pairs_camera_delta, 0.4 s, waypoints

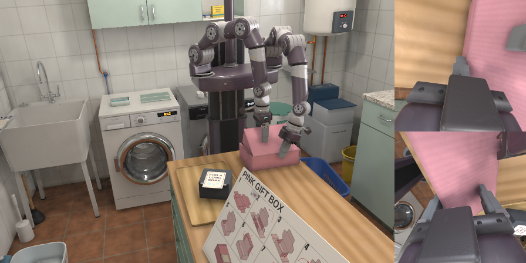R 300 20 1488, 6 92 39, 17 38 -91, 81. L 379 104 1422, -28 90 33, -17 -38 91, 0. Base. Camera 746, -6 -92 -39

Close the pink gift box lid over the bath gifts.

R: position x=+0 y=+14 z=+13 rotation rx=-0.1 ry=+0.1 rz=-0.4 grip=+8 | L: position x=+0 y=+0 z=+1 rotation rx=+0.2 ry=+0.0 rz=+0.0 | base forward=+0 left=+0 turn_left=+0.0
